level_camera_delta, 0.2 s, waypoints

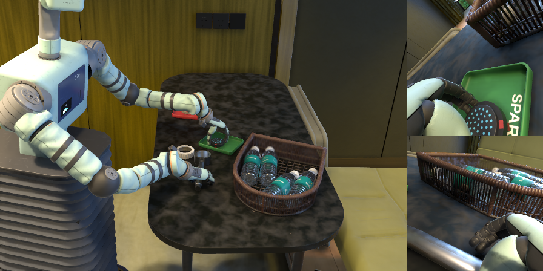R 16 1024 1547, 3 82 57, 100 0 -4, 43, tips 13 11 104, 18 67 105, 4 67 105. L 85 1022 1837, -1 100 -1, -93 -1 -37, 58, tips 13 -2 105, 17 -73 105, 4 -72 106. Base. Camera 1041, 1 48 88, 100 -3 0

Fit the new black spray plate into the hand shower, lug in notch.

R500502501500500500501t500499500i500500500m500503501 L500495500500500500484t500486500i500505500m500501499 B500500500
